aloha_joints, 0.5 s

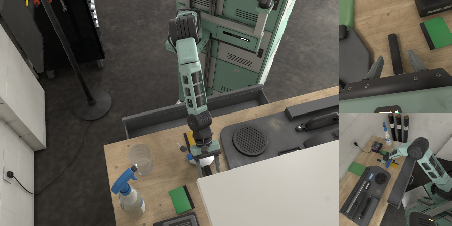R joints -23 50 14 91 137 1 26, 800 286 949, 47 48 -74, 71 -71 0, 64. Torso joints 712. Camera 1243 406 2066, -46 -30 -84, -50 87 -4
[-0.400, 0.878, 0.247, 1.581, 2.393, 0.015, 0.456, 0.58, 0.712]

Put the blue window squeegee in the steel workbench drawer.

[-0.411, 0.856, 0.219, 1.639, 2.394, 0.048, 0.464, 0.58, 0.712]
